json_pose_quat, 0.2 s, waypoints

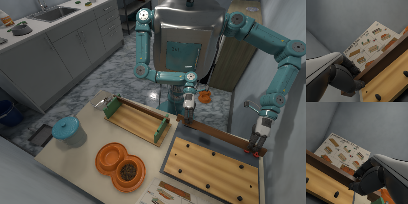R 500 94 173, 52 19 -83, 85 -24 47, 7, tips 15 35 125, 20 57 126, 4 57 125. L 577 364 172, 44 -13 -89, -85 24 -46, 7, tips 15 -35 125, 22 -57 125, 4 -58 125. Base. Camera 924 13 787, -63 -17 -76, -22 97 -3
{"right": {"position": [0.500, 0.094, 0.173], "rotation": [0.093, 0.739, 0.609, 0.272], "gripper": 0.007, "thumb": [0.015, 0.035, 0.125], "index": [0.020, 0.057, 0.126], "middle": [0.004, 0.057, 0.125]}, "left": {"position": [0.577, 0.364, 0.172], "rotation": [0.143, -0.587, 0.774, -0.190], "gripper": 0.007, "thumb": [0.015, -0.035, 0.125], "index": [0.022, -0.057, 0.125], "middle": [0.004, -0.058, 0.125]}, "base": [0.000, 0.000, 0.000]}

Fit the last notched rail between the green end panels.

{"right": {"position": [0.497, 0.039, 0.178], "rotation": [0.073, 0.746, 0.609, 0.258], "gripper": 0.000, "thumb": [0.017, 0.052, 0.119], "index": [0.020, 0.045, 0.121], "middle": [0.004, 0.053, 0.123]}, "left": {"position": [0.575, 0.309, 0.177], "rotation": [0.127, -0.588, 0.780, -0.172], "gripper": 0.000, "thumb": [0.017, -0.051, 0.118], "index": [0.021, -0.047, 0.122], "middle": [0.005, -0.054, 0.124]}}
